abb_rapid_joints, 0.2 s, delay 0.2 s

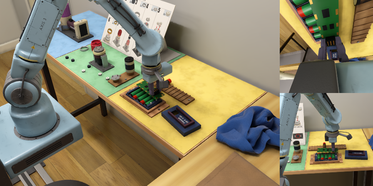R joints 28 26 -8 118 -5 42 -137, 419 -248 907, 1 -1 -100, 100 -8 1, 22. Torso joints 476. Camera -147 -903 1549, 49 63 -60, 76 -65 -6
MoveAbsJ [28.2,26.0,-8.1,117.7,-5.0,41.9,-136.6], vmax, fine, tool0;
g_MoveTo 21.5;
Set_torso [476.2];

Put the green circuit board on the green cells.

MoveAbsJ [29.5,24.3,-6.7,122.1,-5.5,38.9,-140.0], vmax, fine, tool0;
g_MoveTo 0.0;
